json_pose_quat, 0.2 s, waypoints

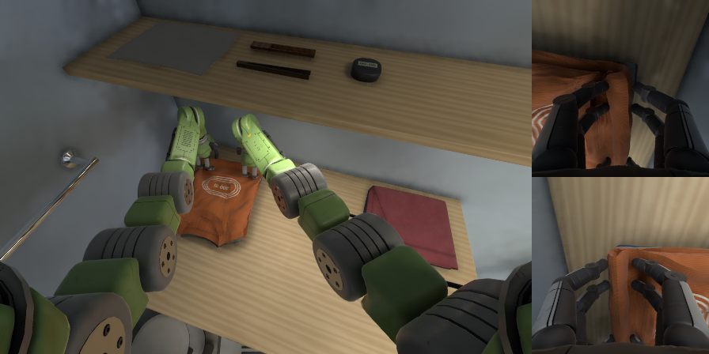R 662 50 71, 14 -3 -99, -96 22 -15, 32, tips 18 -24 147, 18 24 147, -18 24 146, -18 -24 147. L 704 233 71, 13 -3 -99, 97 -22 14, 32, tips 19 24 147, 18 -24 146, -18 -24 147, -18 25 147. Base. Head 0 54. Camera 109 1 796, 58 0 -82, 0 -100 0
{"right": {"position": [0.662, 0.050, 0.071], "rotation": [0.044, -0.622, 0.780, -0.058], "gripper": 0.032, "thumb": [0.018, -0.024, 0.147], "index": [0.018, 0.024, 0.147], "middle": [-0.018, 0.024, 0.146], "ring": [-0.018, -0.024, 0.147]}, "left": {"position": [0.704, 0.233, 0.071], "rotation": [0.053, 0.780, 0.623, 0.043], "gripper": 0.032, "thumb": [0.019, 0.024, 0.147], "index": [0.018, -0.024, 0.146], "middle": [-0.018, -0.024, 0.147], "ring": [-0.018, 0.025, 0.147]}, "base": [0.000, 0.000, 0.000], "head": [-0.001, 0.950]}

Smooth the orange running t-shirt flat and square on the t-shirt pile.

{"right": {"position": [0.664, 0.049, 0.072], "gripper": 0.044, "thumb": [0.018, -0.031, 0.147], "index": [0.018, 0.031, 0.147], "middle": [-0.018, 0.031, 0.147], "ring": [-0.018, -0.031, 0.147]}, "left": {"position": [0.706, 0.232, 0.074], "rotation": [0.055, 0.779, 0.622, 0.046], "gripper": 0.045, "thumb": [0.019, 0.031, 0.147], "index": [0.018, -0.031, 0.146], "middle": [-0.018, -0.031, 0.147], "ring": [-0.018, 0.031, 0.147]}}
